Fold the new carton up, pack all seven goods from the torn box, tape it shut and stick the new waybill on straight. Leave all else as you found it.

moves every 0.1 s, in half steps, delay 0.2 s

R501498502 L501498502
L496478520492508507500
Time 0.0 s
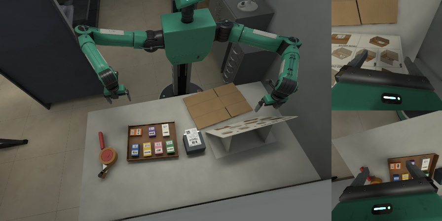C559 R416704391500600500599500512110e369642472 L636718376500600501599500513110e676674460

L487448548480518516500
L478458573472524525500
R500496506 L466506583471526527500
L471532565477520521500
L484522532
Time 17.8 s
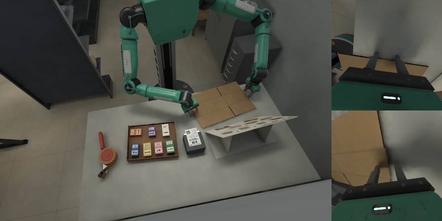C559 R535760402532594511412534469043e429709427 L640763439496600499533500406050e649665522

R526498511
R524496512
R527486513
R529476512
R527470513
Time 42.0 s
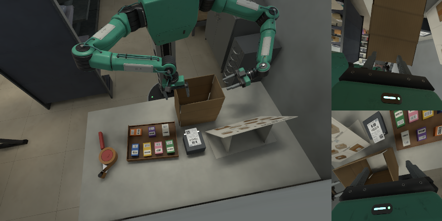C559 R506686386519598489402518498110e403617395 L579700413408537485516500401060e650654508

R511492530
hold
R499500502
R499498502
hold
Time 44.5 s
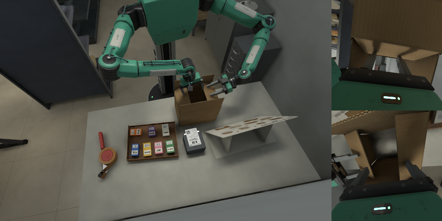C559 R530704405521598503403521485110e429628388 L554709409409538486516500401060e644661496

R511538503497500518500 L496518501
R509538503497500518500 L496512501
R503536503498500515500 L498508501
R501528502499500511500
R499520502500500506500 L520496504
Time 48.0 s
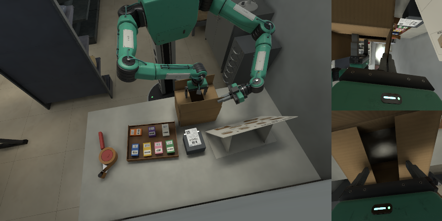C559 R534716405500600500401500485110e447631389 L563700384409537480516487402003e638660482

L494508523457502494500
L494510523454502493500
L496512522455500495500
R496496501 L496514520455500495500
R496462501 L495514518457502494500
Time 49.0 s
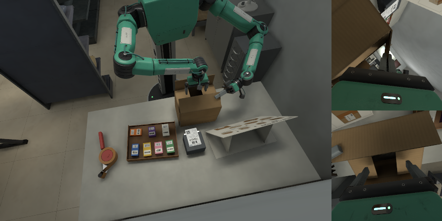C559 R534703405500600500401500485110e445623389 L561706393413524456510422438003e641675503

R497460526476474488500 L497518509463500494500
R498478534469468486500 L496514507467500495500
R497486540466464485500 L497512505476500497500
R500486542466464483500e504472505 L497508503483500499500
R500486542466464483500 L497504503489500499500
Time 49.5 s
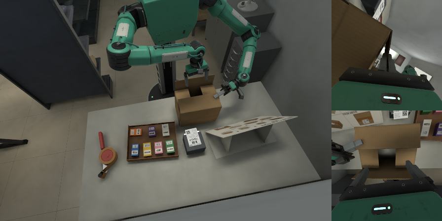C559 R534689410509598484405504468110e443613390 L561710396414513450505406467003e636687510

R500488542466464485500
R499498538471468486500
R498514530478474488500
R499540519488484493500
R498558509495494497500
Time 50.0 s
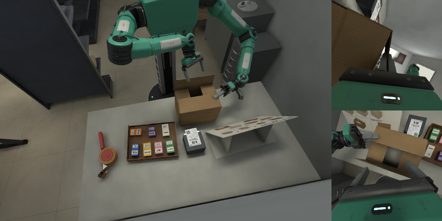C559 R534686421531587462421502438110e446608391 L561711396414510449504403474003e634690512

R497546503
R496518501
hold
hold
hold
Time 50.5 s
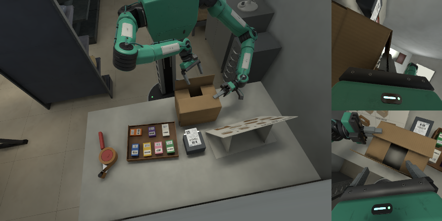C559 R535696423537584460426500433110e448615390 L561711396414510449504403474003e634690512

hold
R498498499
hold
R496498501
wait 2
R502508487
R507516473
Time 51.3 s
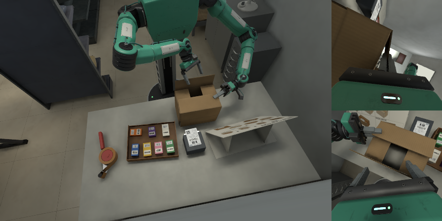C559 R534696423537584460426500433110e448615390 L561711396414510449504403474003e634690512

R506514465
R504504465
R504500463
R503500462
R503504462498500499500
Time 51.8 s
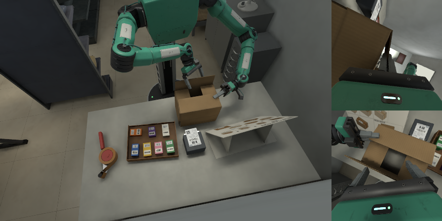C559 R536698416537584460426500433110e446616389 L561711396414510449504403474003e634690512

R503510462494502495500
R505516461489502491500
R504520463483502486500
R503522468480504483500
R501522475480504483500 L497498505
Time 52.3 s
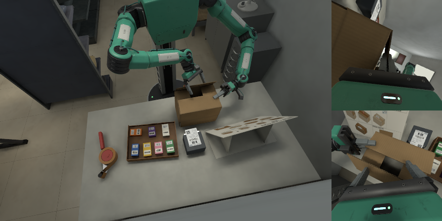C559 R538701407541581457427500432110e441618389 L561712396415510448504403474003e634690512

R501522481480504483500
R498522486481502487500 L497498505498504501511
R497518490487502491500
R498514494493502496500 L499500504
R497512497496502499500 L511500509
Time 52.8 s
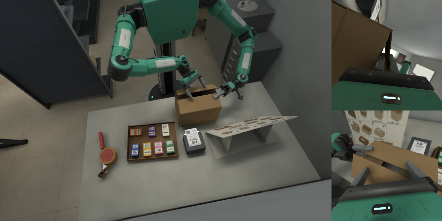C559 R539706402552566445427501432110e439629388 L561711396415510449504403475014e634690512

R497512497496502499500 L525498515
R497512497496502499500 L545498526
R498512499496502499500 L558494535
R498514499496502499500 L564490540
R498518499494500495500 L564482541
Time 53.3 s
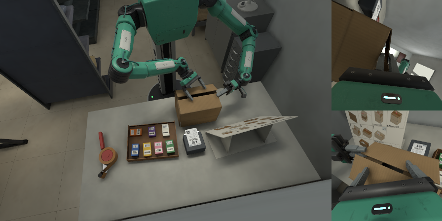C559 R539707401554562442426501432110e438633388 L567711400414510450504403475014e636688515

R498522499492500494500 L555456544491504492500
R498522499492502494500 L541424546480508483500
R498522501495502497500 L534408551474512476500
R496522501 L529408556474514474500
R497526503e506512500 L527410563471516473500
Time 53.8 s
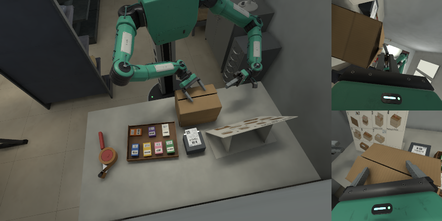C559 R539710400557554438426500433110e438638388 L581700412413512452495401484014e643679527

R497524503e511508501 L527416569470520469500
R496496507 L523430577468522463500
R495464512 L517446578469524459500
R495440512 L509468581471528459500
R494434514500500500500 L506480575474528460500
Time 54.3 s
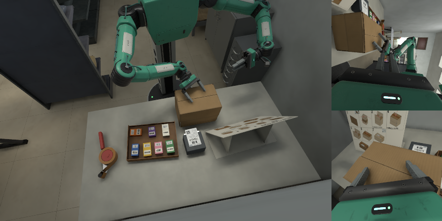C559 R539711401556554438426500433110e439640388 L589679429412526461467407512014e651659541

R496432514 L502492548484518475500
R499428511501500498500
R509412487505504490500
R518396461508510479500e468446503 L498500501500500500500
R520388446509512472500
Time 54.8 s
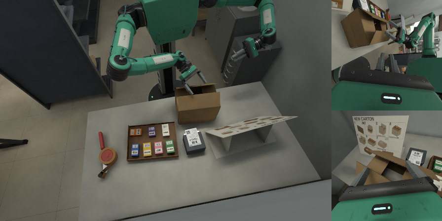C559 R538694403557554438426501433110e437629388 L590676441414541469450419532014e652646550

R516388441508512471500
R509392433509512466500
R505398425510512462500
R496404416508514458500
R488414416506514458500
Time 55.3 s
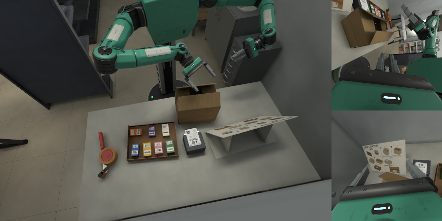C559 R543666387563544436423526442110e426618389 L590676441414541469450419532014e652646550

R486446446503508474500
R492480479
hold
R499500502 L499498502
hold
